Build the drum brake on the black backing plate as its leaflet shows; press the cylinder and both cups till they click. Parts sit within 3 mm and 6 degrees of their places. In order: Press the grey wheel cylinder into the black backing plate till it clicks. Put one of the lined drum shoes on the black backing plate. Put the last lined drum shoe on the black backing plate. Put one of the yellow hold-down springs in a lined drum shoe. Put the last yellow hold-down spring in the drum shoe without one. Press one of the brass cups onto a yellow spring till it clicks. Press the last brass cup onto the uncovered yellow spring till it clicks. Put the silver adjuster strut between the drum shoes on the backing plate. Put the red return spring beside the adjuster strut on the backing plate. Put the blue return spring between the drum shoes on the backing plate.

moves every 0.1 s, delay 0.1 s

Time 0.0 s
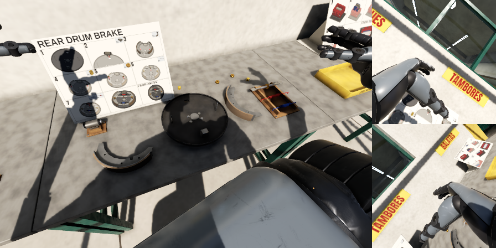C554 R582549346417502555555503583096t517487622i529606624m506607625r482607621e581606237 L412532328558504582576535445096t517513622i529394624m506393625r482393621e395604214

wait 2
Rr501490501
Rr504458495
Rr505437468
Rr503449449
Rr501478455
Rr500497477
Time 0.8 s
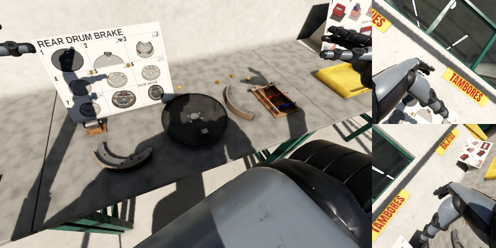C554 R582549346417502555555503583096t517487622i529606624m506607625r487543591e581606237 L412532328558504582576535445096t517513622i529394624m506393625r482393621e395604214

Rr500500492
Rr500500497
R500498500 L500498500
R500493500e500494500 L500494500e500494500
R500487500e499487500 L500487500e500487499
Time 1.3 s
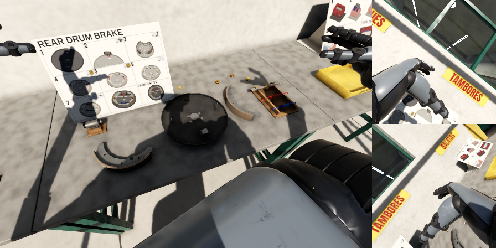C554 R582549346417502555555503583096t517487622i529606624m506607625r487540567e581606237 L412532328558504582576535445096t517513622i529394624m506393625r482393621e395604214

R500482500e499481500 L500481500e500481499
R500477499e501478500 L500477499e499478501
R500474500e504476500 L500474500e498477503
R500476500e502478500 L500476500e499478502
R500478500e501479500 L500477500e500478501
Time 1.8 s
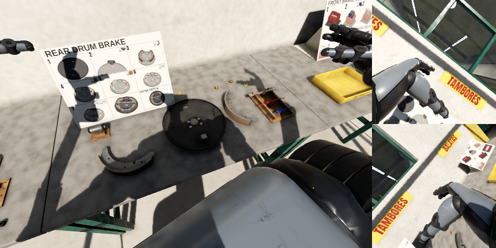C554 R582548346417502555555503583096t517487622i529606624m506607625r487540567e582605237 L412531328558504582576535445096t517513622i529394624m506393625r482393621e394603215

R500478500e500479500 L500478500e500479500
R500478500e500479500 L500479500e500479500
R500479500e500479500 L500479500e500479500
R500480500e500480500 L500479500e500479500
R500480500e500480500 L500480500e500480500
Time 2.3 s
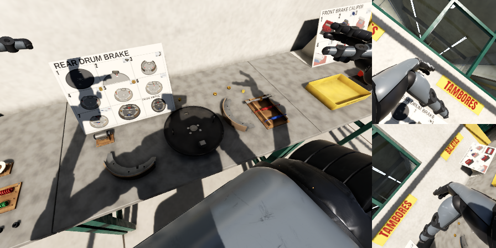C554 R582547346417502555555503583096t517487622i529606624m506607625r487540567e583605237 L412530328558504582576535445096t517513622i529394624m506393625r482393621e394603215

R500480500e499480500 L500481500e501481499
R500480500e499480500 L500480500e501480499
R500479500e499479500 L500479499e500479499
R500479500e499479500 L500479500e500479499
R500481500e498480499 L500481500e501479498
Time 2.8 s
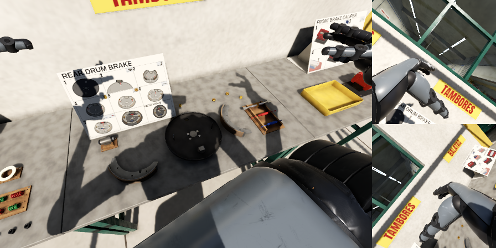C554 R582547346417502555555503583096t517487622i529606624m506607625r487540567e583605237 L412530328558504582576535445096t517513622i529394624m506393625r482393621e394603215

R500485500e495482498 L500485500e502481496
R500491499e496489499 L500491500e502488497
hold
hold
hold
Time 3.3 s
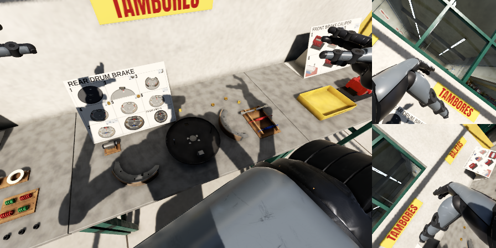C554 R582549345417502555555503583096t517487622i529606624m506607625r487540567e581606237 L412532328558504582576535445096t517513622i529394624m506393625r482393621e395604214

hold
hold
hold
L502498499500501499500
L505496499501503497500
L508493499502505496500
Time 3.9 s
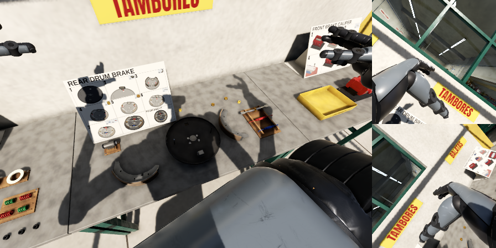C554 R582549345417502555555503583096t517487622i529606624m506607625r487540567e581606237 L412532328558504581575535444096t517513622i529394623m506393625r482393621e395604214

L511490499502506494500e497497503
L514487498503508491500e496496504
L517484497504511489500e497496506
L518481496504513486500e497496507
L518478494504515484500e496495508
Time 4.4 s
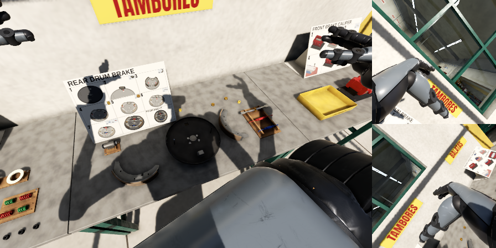C554 R582549345417502555555503583096t517487622i529606624m506607625r487540567e581606237 L420526326569492572571527436096t517513622i529394623m506393625r482393621e394602216

L519476493503517482500e496494509
L518473492503518480500e495493510
L516471491503519477500e495492511
L512470492501520475500e495492512
L508469493500521473500e496491513
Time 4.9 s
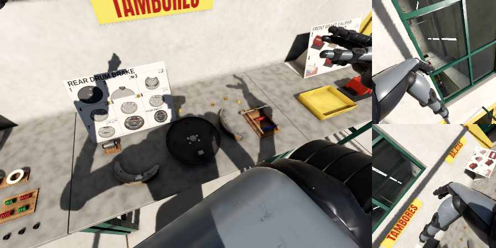C554 R582549345417502555555503583096t517487622i529606624m506607625r487540567e581606237 L430511322579461547554509416096t517513622i529394623m506393625r482393621e391599222

L504469494499522471500e496490513
L499470497497523469500e495489513
L495472501495524468500e495488514
L491475507493524466500e495487514
L486478514490523465500
